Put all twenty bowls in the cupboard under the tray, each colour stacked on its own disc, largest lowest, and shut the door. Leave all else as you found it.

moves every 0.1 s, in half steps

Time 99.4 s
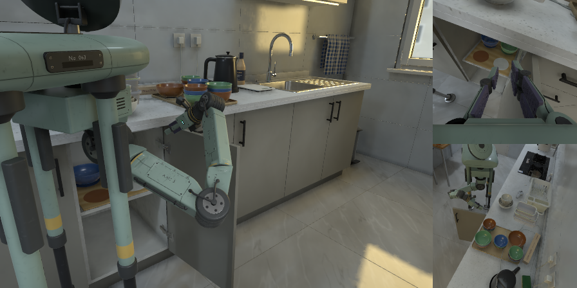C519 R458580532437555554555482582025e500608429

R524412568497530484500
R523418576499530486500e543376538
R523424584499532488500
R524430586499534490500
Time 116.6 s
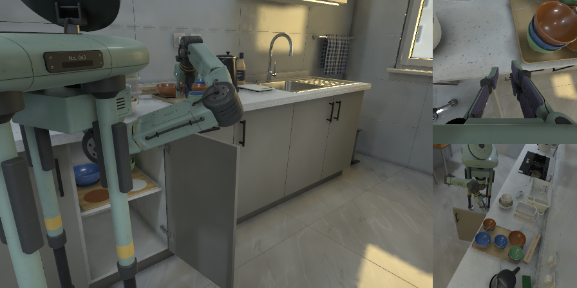C519 R466550565479578559586486549025e506537450

R538460595510518495500e496484575
R539466597512518495500e499500580
R541472601512520495500e495504581
R541480601510522497500e489498577
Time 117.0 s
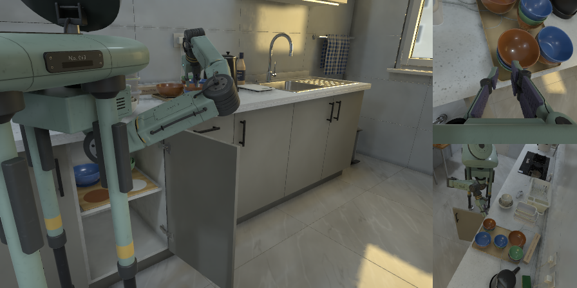C519 R474542586490574566591481536025e505535467

R541486605510526497500e487506583
R541492605510528497500e483506582
R539498601508526497500e477498576
R536500595508526497500e475508580
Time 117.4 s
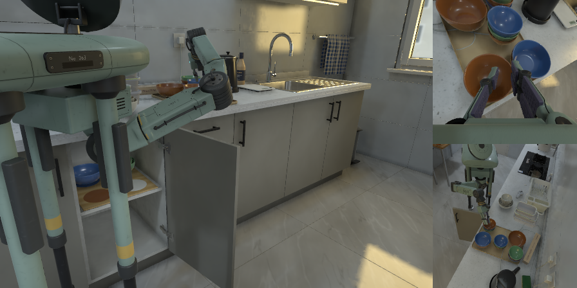C519 R483540608503571570596478517025e501535486

R529506578506524499500e476512568
R523512562504520500500e477504554
R515506539504514498500e485500531
R510504525502510498500e490500519
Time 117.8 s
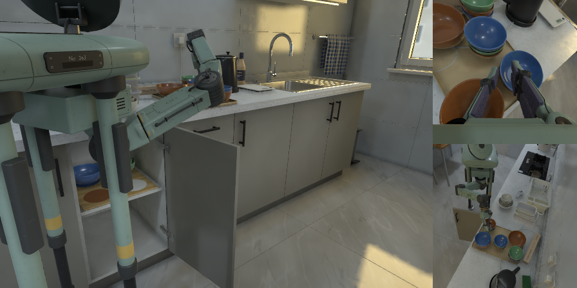C519 R487540621514569571597477503025e496536497

hold
R502504504
hold
hold
